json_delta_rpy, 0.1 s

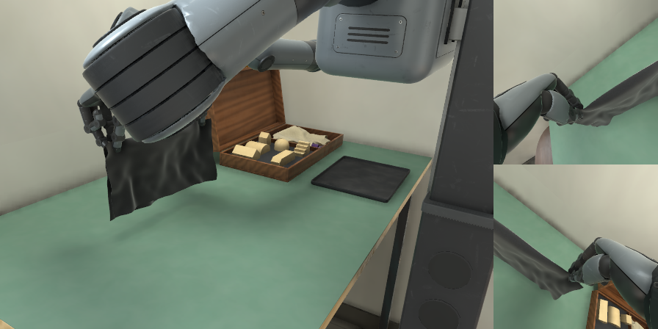R 471 -34 978, -4 -1 -100, 100 -2 -4, 0, tips 16 41 125, 24 53 126, 6 51 126, -14 43 56. L 479 220 980, -4 -1 -100, -100 2 4, 0, tips 16 -37 124, 24 -52 125, 6 -49 124, -14 -43 56. Base. Camera -128 745 1224, 48 -81 -34, -85 -52 4

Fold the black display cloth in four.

{"right": {"position": {"x": -8.2, "y": 0.6, "z": -0.2}, "rotation": {"roll": 0.0, "pitch": 0.3, "yaw": 0.0}}, "left": {"position": {"x": -7.6, "y": 0.5, "z": 0.0}, "rotation": {"roll": 0.3, "pitch": 0.3, "yaw": 0.0}}}
